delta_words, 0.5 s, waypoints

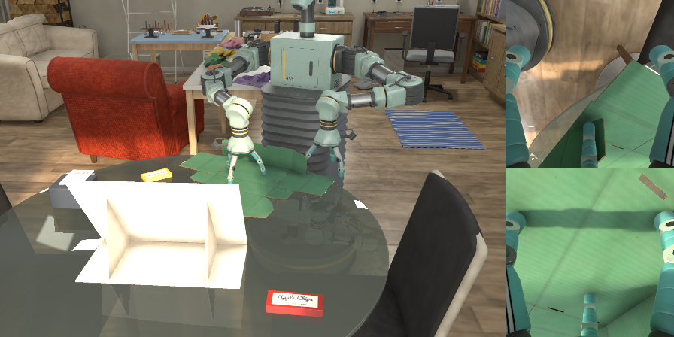R -55 747 1603, 0 100 0, 44 0 90, 142, tips 0 -83 146, 72 41 146, -71 41 146. L 257 732 1621, 0 100 0, 55 0 -84, 140, tips 0 78 146, 68 -39 147, -66 -40 147. Base. Camera 762, -1 41 91, 100 2 0

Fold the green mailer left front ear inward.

R right 1 down 16 away 1 tipaway 0 close 8t500504502i481490506m513489505 L left 36 down 4 near 38 cw 14 open 1t500500500i500500500m498501500 B500500500
